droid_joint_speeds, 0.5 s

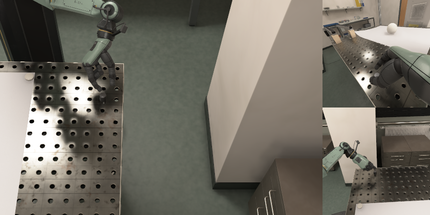R joints -24 -15 109 -53 -90 142, 457 -53 76, 64 -17 -74, -27 -96 -1, 17, tips 20 31 149, 20 81 150, 8 53 78, -13 51 69. Torso joints 739. Camera 1191 -645 1339, -34 44 -83, 72 69 6

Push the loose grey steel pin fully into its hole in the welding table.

[-0.11, 0.08, 0.16, -0.02, -0.23, -0.12, 0.67, 0.000, -0.020, 0.000, 0.000, 0.018, 0.002, 0.000, -0.001, 0.014, 0.000, -0.004, 0.013, 0.000]
